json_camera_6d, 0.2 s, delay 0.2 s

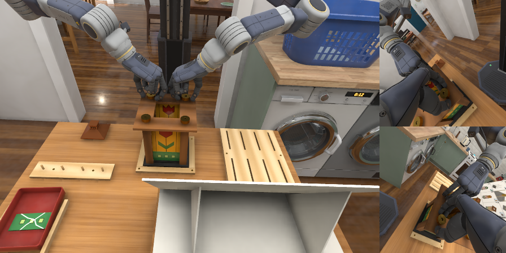R -124 -101 689, -7 75 66, 99 11 -2, 30, tips 15 24 124, 24 69 125, 6 68 125, -10 41 58, -22 41 52. L -13 -96 692, -5 74 67, 97 20 -14, 31, tips 16 -24 124, 24 -69 126, 6 -70 125, -10 -41 62, -21 -39 56. Base. Camera 577, 6 -74 -67
{"right": {"position": [-0.124, -0.101, 0.689], "rotation": [0.084, -0.658, 0.749, 0.994, 0.108, -0.016], "gripper": 0.030, "thumb": [0.015, 0.024, 0.124], "index": [0.024, 0.069, 0.125], "middle": [0.006, 0.068, 0.125], "ring": [-0.010, 0.041, 0.058], "little": [-0.022, 0.041, 0.052]}, "left": {"position": [-0.013, -0.096, 0.692], "rotation": [0.241, -0.638, 0.731, 0.969, 0.200, -0.145], "gripper": 0.031, "thumb": [0.016, -0.024, 0.124], "index": [0.024, -0.069, 0.126], "middle": [0.006, -0.070, 0.125], "ring": [-0.010, -0.041, 0.062], "little": [-0.021, -0.039, 0.056]}, "base": [0.000, 0.000, 0.000]}

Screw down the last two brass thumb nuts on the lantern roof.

{"right": {"position": [-0.122, -0.101, 0.689], "rotation": [-0.618, -0.550, 0.562, 0.784, -0.377, 0.493], "gripper": 0.030, "thumb": [0.015, 0.024, 0.124], "index": [0.024, 0.068, 0.125], "middle": [0.006, 0.069, 0.125], "ring": [-0.010, 0.041, 0.059], "little": [-0.021, 0.041, 0.053]}, "left": {"position": [-0.012, -0.096, 0.693], "rotation": [-0.473, -0.609, 0.636, 0.879, -0.281, 0.385], "gripper": 0.031, "thumb": [0.016, -0.024, 0.124], "index": [0.023, -0.070, 0.126], "middle": [0.006, -0.069, 0.125], "ring": [-0.010, -0.041, 0.064], "little": [-0.021, -0.038, 0.058]}, "base": [0.000, 0.000, 0.000]}
